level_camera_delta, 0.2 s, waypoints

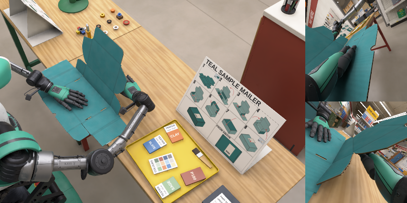R -132 1209 975, -24 90 37, -49 -44 75, 27, tips 52 105 75, 26 143 97, 4 150 106, -18 145 97, -40 121 88. L -405 1280 951, 33 93 -13, -88 36 31, 33, tips 56 -104 74, 27 -146 93, 4 -157 97, -18 -148 94, -40 -123 84. Base. Camera 2048, 0 79 61, 100 0 0

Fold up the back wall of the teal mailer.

R476492488497485499501t503500498i500500500m500503496r500500500l500502497 L494517500501500510485t500501501i500507509m501516517r503514514l499502503 B500500500
